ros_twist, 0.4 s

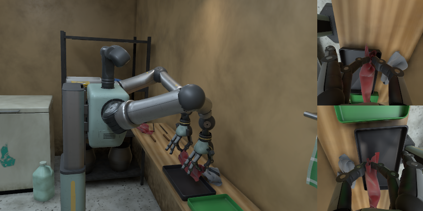R 474 -266 112, 0 1 -100, -100 -1 0, 1, tips 0 -13 144, 23 78 145, 0 5 145, -23 89 140. L 472 -30 114, 0 -1 -100, 100 1 0, 1, tips 0 12 144, 23 -87 141, 0 -7 144, -23 -77 145. Base. Camera -110 -1334 691, 30 93 -23, 95 -29 6

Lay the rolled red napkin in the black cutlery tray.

right_twist: {linear: {x: 0.006, y: -0.083, z: -0.006}, angular: {x: 0.00, y: 0.00, z: 0.00}}
right_gripper: {position: 0.000}
right_thumb: {thumb_x: 0.000, thumb_y: 0.000, thumb_z: 0.000}
right_index: {index_x: 0.000, index_y: 0.000, index_z: 0.000}
right_middle: {middle_x: 0.000, middle_y: 0.000, middle_z: 0.000}
right_ring: {ring_x: 0.000, ring_y: 0.000, ring_z: 0.000}
left_twist: {linear: {x: 0.008, y: -0.084, z: -0.007}, angular: {x: 0.00, y: 0.00, z: 0.00}}
left_gripper: {position: 0.000}
left_thumb: {thumb_x: 0.000, thumb_y: 0.000, thumb_z: 0.000}
left_index: {index_x: 0.000, index_y: 0.000, index_z: 0.000}
left_middle: {middle_x: 0.000, middle_y: 0.000, middle_z: 0.000}
left_ring: {ring_x: 0.000, ring_y: 0.000, ring_z: 0.000}
cmd_vel: {linear: {x: 0.000, y: 0.000}, angular: {z: 0.000}}
